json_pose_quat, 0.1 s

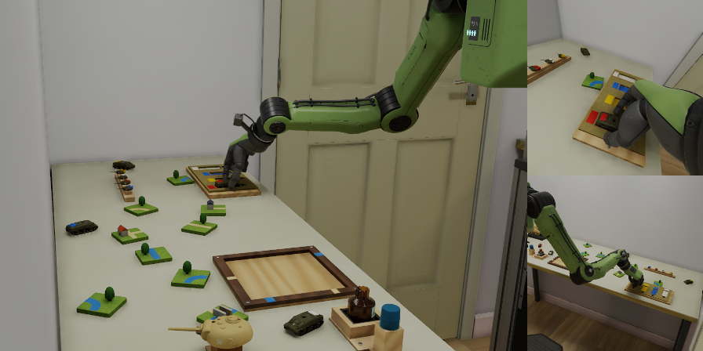R 483 -485 32, 33 4 -94, 12 -99 0, 25, tips 15 19 124, 15 74 125, 6 43 73, -10 40 65. Base. Camera 703 994 463, -20 -94 -27, -98 20 3
{"arm": {"position": [0.483, -0.485, 0.032], "rotation": [0.009, -0.983, -0.061, -0.170], "gripper": 0.025, "thumb": [0.015, 0.019, 0.124], "index": [0.015, 0.074, 0.125], "middle": [0.006, 0.043, 0.073], "ring": [-0.010, 0.040, 0.065]}, "base": [0.000, 0.000, 0.000]}

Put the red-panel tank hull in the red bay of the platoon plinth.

{"arm": {"position": [0.484, -0.485, 0.042], "rotation": [0.005, -0.983, -0.062, -0.172], "gripper": 0.016, "thumb": [0.015, 0.027, 0.123], "index": [0.015, 0.066, 0.124], "middle": [0.006, 0.043, 0.072], "ring": [-0.010, 0.041, 0.064]}}
